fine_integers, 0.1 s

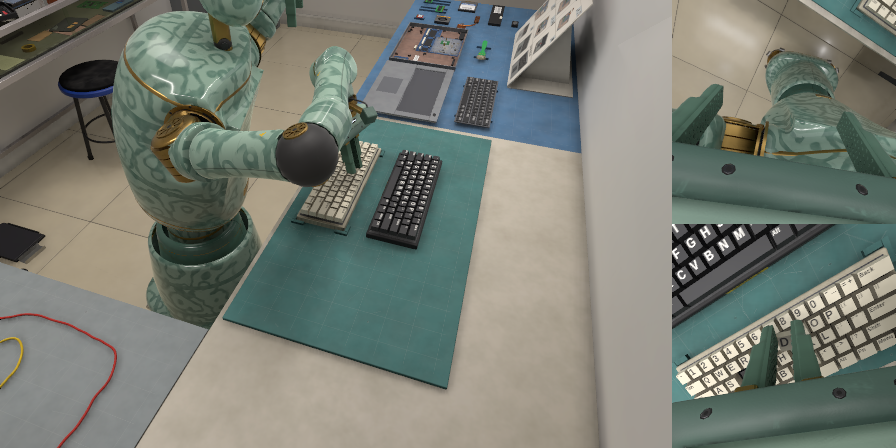R 459 -133 82, 23 -15 -96, -53 -85 0, 15. L 301 176 292, 0 0 -100, 0 -100 0, 110. Base. Camera 479 -936 697, -5 71 -70, 100 7 0
45942,-13305,8227,29168,-8399,3991,1456,30085,17594,29224,31407,26,-40,11000,0,0,0

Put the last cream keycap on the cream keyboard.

45772,-7862,7773,30155,-5638,4076,1190,30069,17612,29223,31393,26,-30,11000,1,-2,-1
